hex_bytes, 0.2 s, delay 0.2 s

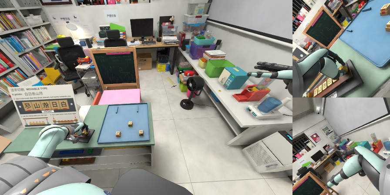R 357 171 293, -62 16 77, 78 3 63, 81, tips 13 -10 103, 18 89 104, 3 90 105. L -402 577 282, 1 100 1, -4 1 -100, 1, tips 6 -30 102, 16 -51 103, 5 -37 55. Base. Camera 640, -2 70 71, 100 3 0

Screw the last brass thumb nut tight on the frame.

8047F380C8008008000008008008008008008008008008007FC7F47F08008087D5ADA80F7F98037ED7CC7FB8008008007FF804801
